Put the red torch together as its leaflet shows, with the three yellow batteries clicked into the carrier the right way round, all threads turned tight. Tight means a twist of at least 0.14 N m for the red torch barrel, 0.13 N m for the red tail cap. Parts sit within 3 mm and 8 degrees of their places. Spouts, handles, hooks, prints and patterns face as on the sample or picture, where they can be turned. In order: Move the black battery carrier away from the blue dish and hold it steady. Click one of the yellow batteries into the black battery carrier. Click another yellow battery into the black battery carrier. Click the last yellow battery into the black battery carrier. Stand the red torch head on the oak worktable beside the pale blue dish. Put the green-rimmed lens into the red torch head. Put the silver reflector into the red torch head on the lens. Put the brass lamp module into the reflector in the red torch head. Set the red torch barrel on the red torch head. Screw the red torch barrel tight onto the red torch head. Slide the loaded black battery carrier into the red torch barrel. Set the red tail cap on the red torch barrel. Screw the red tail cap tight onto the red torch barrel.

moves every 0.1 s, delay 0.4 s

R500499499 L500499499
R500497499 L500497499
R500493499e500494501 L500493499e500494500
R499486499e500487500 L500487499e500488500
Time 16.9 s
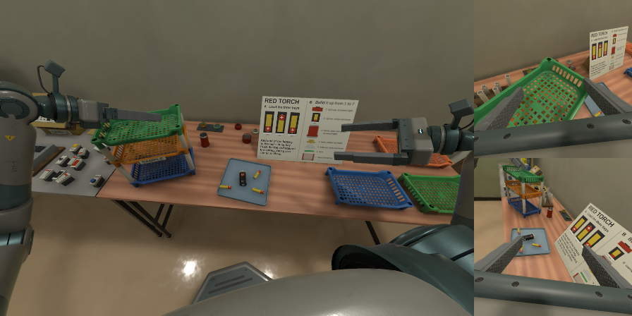C549 R578583340424545547551496586128e641620259 L426578364556554564582475449128e362603270

R499479498e500480500 L499480498e501481499
R499473498e501474501 L499473498e500475501
R500467498e503470503 L499467498e500471503
R500468499e502470503 L500468499e500471503
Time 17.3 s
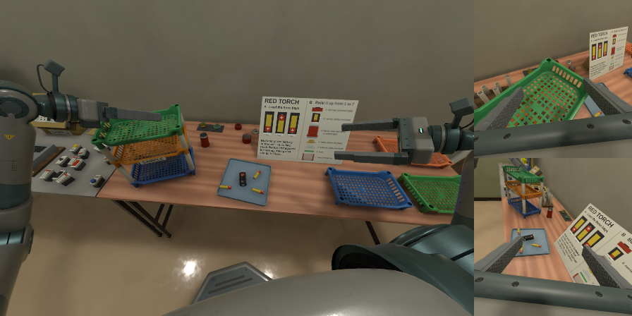C549 R579582340424545547551497586128e641620259 L426577364556554564582474449128e362603270

R500469499e502471503 L500470499e500472502
R499473499e500474501 L500473499e500474501
R499474499e500474501 L500473499e500474500
R499473499e500474500 L499473499e500474500
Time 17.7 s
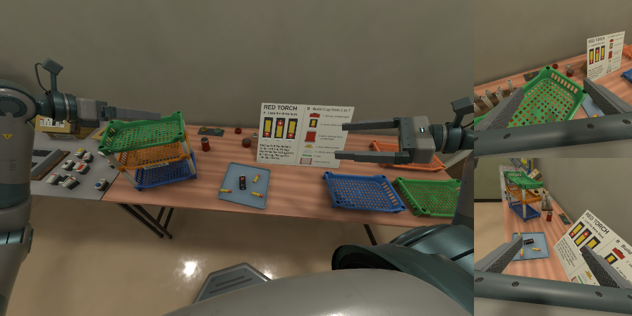C549 R578581340424545547551497586128e642619260 L426576364556554564582475449128e362602270

R500473499e500473500 L499472499e501474500
R500472498e500473500 L499472498e501474500
R500473498e500473500 L500473498e501474500
R500472498e500473501 L500473498e500474500
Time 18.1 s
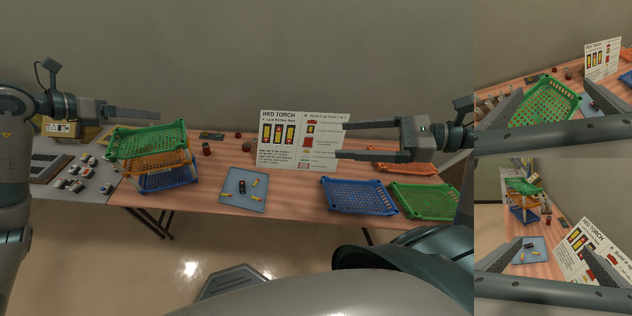C549 R578581340424545547551497586128e642619260 L426576364556554564582474449128e362602271

R500473499e500474501 L500474499e500474500
R499474499e500474501 L500474499e500475500
R499474499e500474500 L499474499e501475500
R499474499e500474500 L499473499e501475500
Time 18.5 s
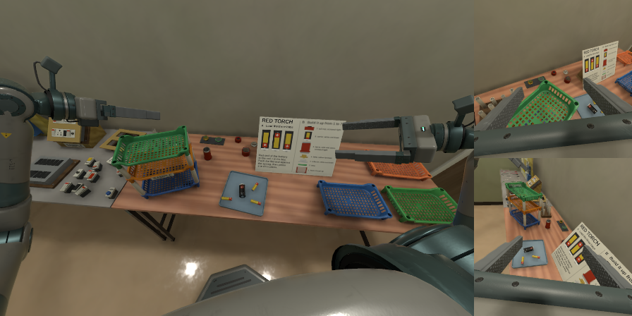C549 R578581340424545547551497586128e642619260 L426576364556554564582474449128e362602270

R500475498e499475499 L499475498e501476499
R500480498e497479498 L500480498e501479497
R500487498e497486498 L500488498
L500494499
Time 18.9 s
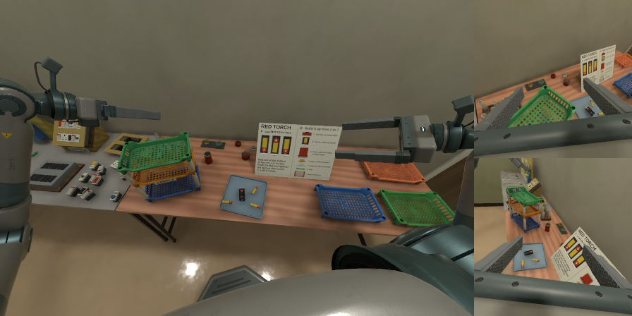C549 R578581340424545547551497586128e642619260 L426576364556554564582475449128e362602270

hold
hold
hold
hold
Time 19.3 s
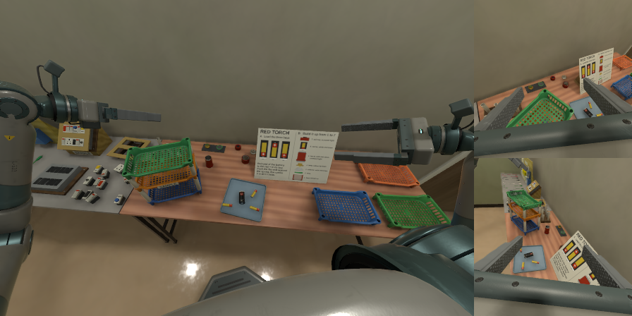C549 R579583340424545547551497586128e641620259 L426578364556554564582475449128e362603269

hold
B500498496
B498491483
B496483466
B494475451
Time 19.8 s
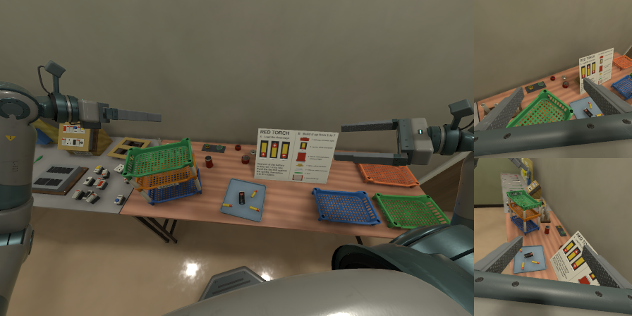C549 R579583340424545547551497586128e641620259 L426578364556554563582474449128e362603269

B493469441
B492467437
B492468438
B493472445
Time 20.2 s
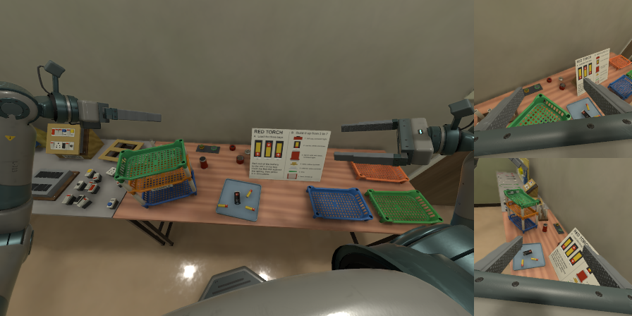C549 R579582340424545547551496586128e646620256 L427578364556553564582474449128e367603273

B495479457
B497488473
hold
hold
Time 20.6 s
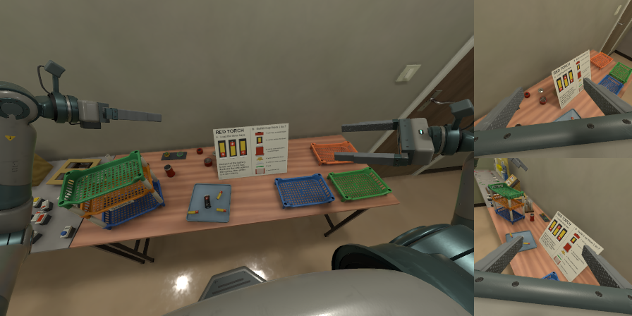C549 R578583340423544547551497586128e642620256 L426578364556554563582475449128e364603272

hold
hold
hold
hold
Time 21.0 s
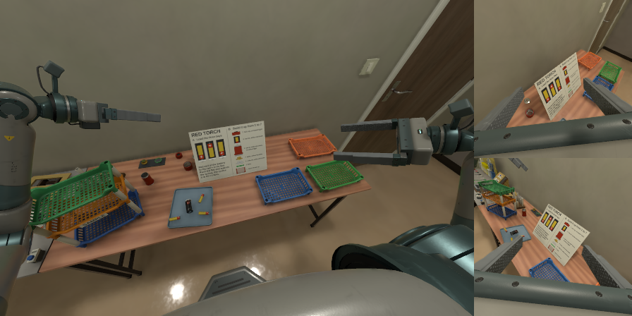C549 R578583340424544547551497586128e640620259 L425578364555554564583475450128e361603269

hold
hold
hold
hold
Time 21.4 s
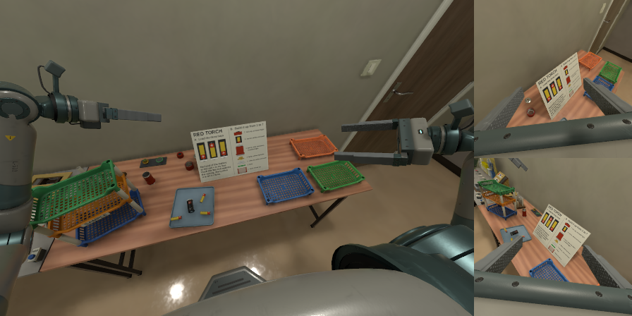C549 R579583340424545547551497586128e641620259 L426578364556554564582475449128e362603270

hold
R500499499
R500499499500500500460
R493503498500499499460
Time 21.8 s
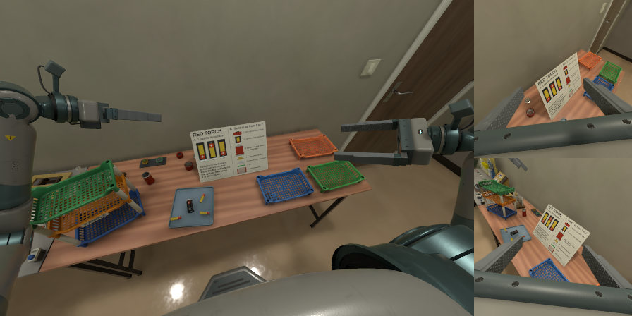C549 R579583340424545547551497586128e641620259 L426578364556554564582474449128e363603270

R483510498500497499460
R470519498500495497484
R458527499499493496500
R451533501499491495500
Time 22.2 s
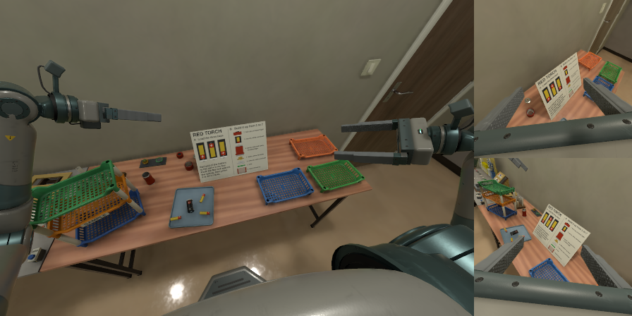C549 R578583340424545546550497586092e641620259 L426578364556554564582475449128e362603270

R448537503499490495500
R447539505499489496500
R446539505499489496500
R445539503499490496500
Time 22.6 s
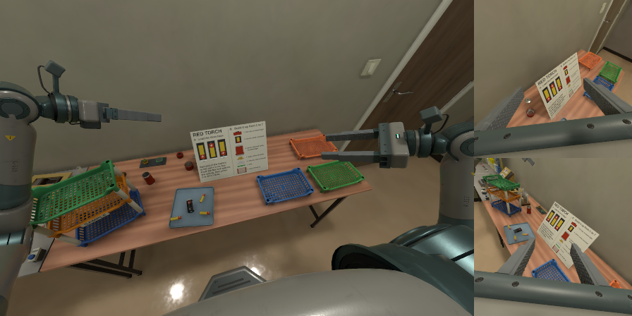C549 R563593341422549539542495591076e639622261 L426578364556554564582475449128e362603270

R445538501500490496500
R444537497500490496500
R444536493499490496500
R444536491499490496500e468520527
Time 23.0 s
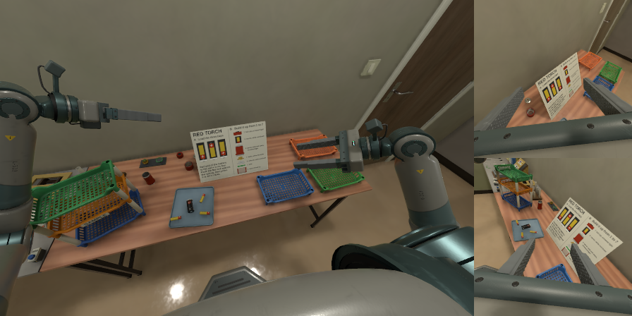C549 R547605342420553529531495595076e636624268 L426578364555554564582475449128e362603269

R444536490499490496500
R444536492499490497500
R445537494499490497500
R445538496499490497500
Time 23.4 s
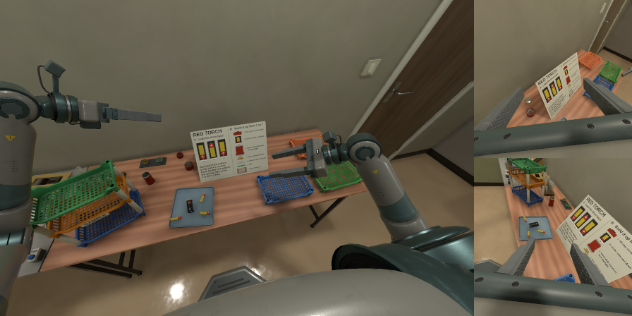C549 R528618341420557519520495598076e628629277 L426578364555554564582475449128e362603269

R446539498500490497500
R446538498500490497500e452520519
R447538498499489497500e452518518
R447538498499489497500
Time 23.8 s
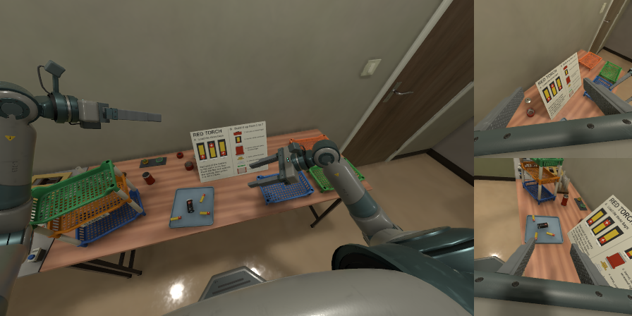C549 R509631339420560509508496600076e614637284 L426578364556554564582475449128e363603269

R447539498499490497500
R447540498499490498500
R448540498499490498500
R449540499499490498500e453507513
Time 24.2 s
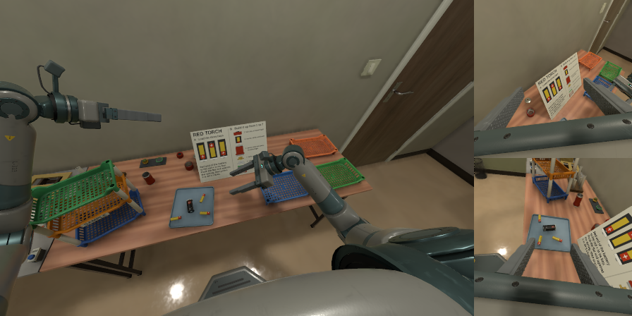C549 R488647339422563496493497600076e599643290 L427578364556554564582475449128e363603269

R450540499500490498500e452506512
R451540499500490499500
R454540498500491499500
R463535498499493499500
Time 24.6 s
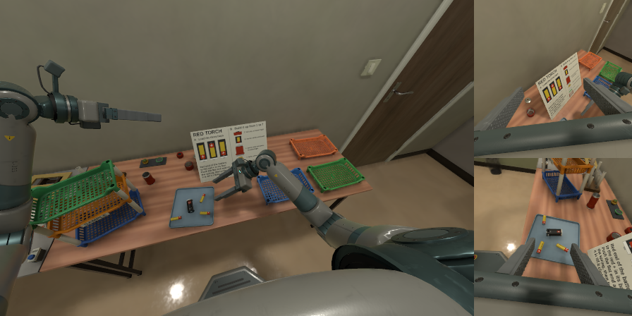C549 R472659338425565487482498598076e583647295 L427578364556554564582474449128e363603269

R473529499500495499500
R484520499500497500500
R491513499
hold
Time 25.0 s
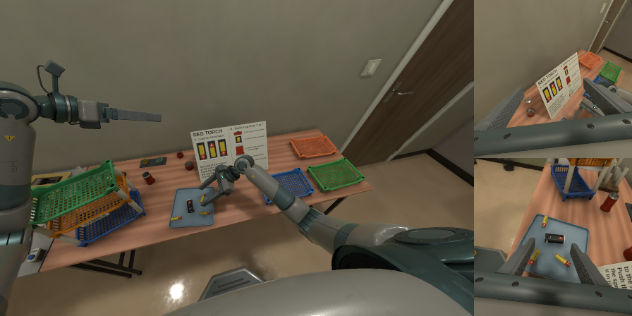C549 R456673338428565478471500596076e568647298 L427578364556554564582474449128e363603269

R499502500500500500500
hold
hold
hold
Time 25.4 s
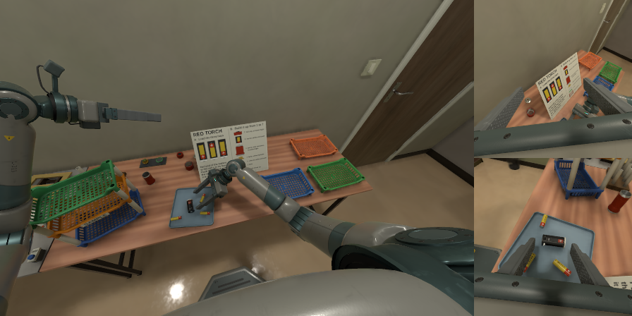C549 R451679338428565476468500595076e564647299 L427578364556554564582474449128e363603269

hold
hold
R501498499
R502498498
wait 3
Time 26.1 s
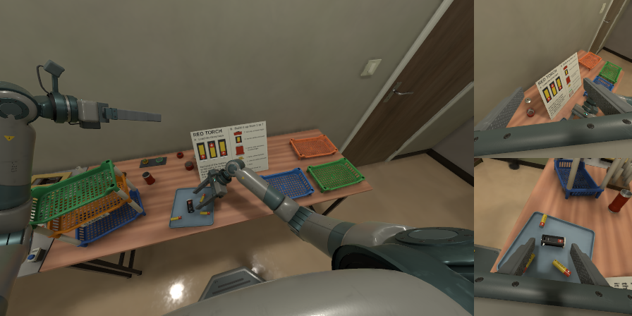C549 R451679338428565476468500595076e564647299 L427578364556554564582474449128e363603269

R496505499
R491511498
R487515497
R487516497
R487515496
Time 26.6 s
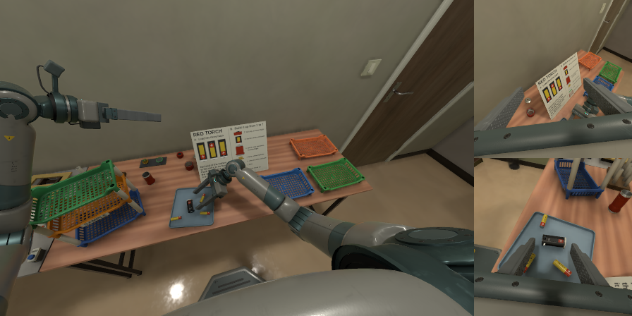C549 R451679338428565476468500595076e564648299 L427578364556554564582474449128e363603269

R488514495e485502496
R489513495e486502496
R491511496e487501497
R493508497
